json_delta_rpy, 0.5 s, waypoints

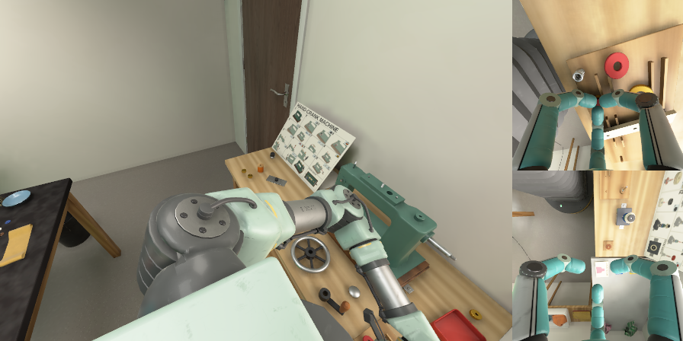R 304 -350 397, 0 0 -100, 86 -51 0, 40, tips 0 -28 133, 24 14 133, -24 14 133. L 337 1 16, 0 0 -100, 97 25 0, 7, tips 0 12 133, 9 -5 133, -11 -6 133. Base. Head 65 41. Camera 61 74 708, 32 69 -65, 90 -43 0

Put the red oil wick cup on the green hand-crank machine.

{"right": {"position": {"x": 0.2, "y": 0.3, "z": 0.2}, "thumb": {"thumb_x": 0.0, "thumb_y": 0.1, "thumb_z": 0.0}, "index": {"index_x": 0.1, "index_y": -1.2, "index_z": -0.5}, "middle": {"middle_x": -0.4, "middle_y": -0.1, "middle_z": -0.6}}, "left": {"position": {"x": 1.7, "y": 3.6, "z": 16.0}, "rotation": {"roll": 0.0, "pitch": 0.0, "yaw": 0.2}, "grip": 0.00, "thumb": {"thumb_x": 0.0, "thumb_y": -6.0, "thumb_z": -4.0}, "index": {"index_x": -7.0, "index_y": 4.0, "index_z": -5.0}, "middle": {"middle_x": 8.0, "middle_y": 5.0, "middle_z": -5.0}}}
